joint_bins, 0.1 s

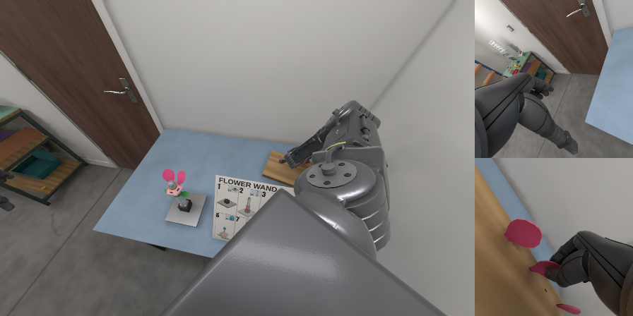R joints 52 77 -122 80 22 -62 125, 223 -684 64, -35 -39 -85, 36 -90 26, 0, tips 12 33 104, 16 45 105, 3 44 105, -8 34 53, -18 33 48. L joints 114 49 -110 105 73 -64 61, 575 196 425, 0 0 -100, -100 0 0, 81, tips 13 10 103, 18 -89 104, 3 -90 105, -11 -90 102, -24 -88 86. Torso joints 838. Base. Head -44 51. Camera 108 -55 741, 44 -43 -78, -70 -72 0

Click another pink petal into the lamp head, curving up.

134 139 132 140 126 123 119 0 128 128 128 128 127 127 128 128 128 128 128 127 128 128 128 128 128 128 128 128 128 128 255 128 128 128 128 128 128 128 128 128 128 128 128 128 128 128 128 128 128 128 128 128
